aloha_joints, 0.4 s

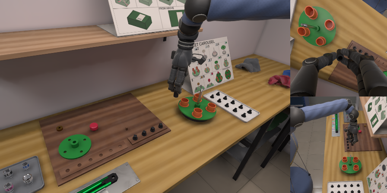R joints 143 22 -130 94 -72 47 32, 773 -145 181, 0 1 -100, -50 86 1, 9, tips 0 -15 176, 15 16 178, -15 17 178. Torso joints 360. Base. Camera 262 327 574, 71 -43 -55, -48 -87 6
[2.492, 0.378, -2.265, 1.638, -1.249, 0.814, 0.566, 0.06, 0.000, -0.015, 0.176, 0.015, 0.016, 0.178, -0.015, 0.017, 0.178, 0.360, 0.000, 0.000, 0.000]

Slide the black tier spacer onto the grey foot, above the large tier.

[2.568, 0.447, -2.380, 1.614, -1.308, 0.847, 0.381, 0.00, 0.000, -0.005, 0.171, 0.015, 0.008, 0.175, -0.015, 0.007, 0.174, 0.361, 0.000, 0.000, 0.000]
